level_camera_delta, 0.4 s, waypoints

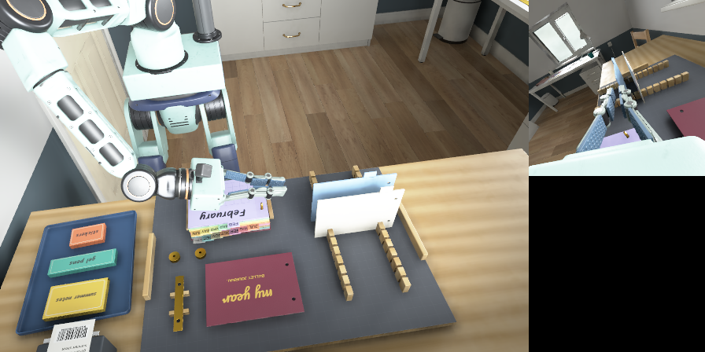R -3 586 531, 95 27 17, 12 17 -98, 11. Base. Camera 745, -3 72 69, 100 5 0

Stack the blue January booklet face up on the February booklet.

R582530510480500496500
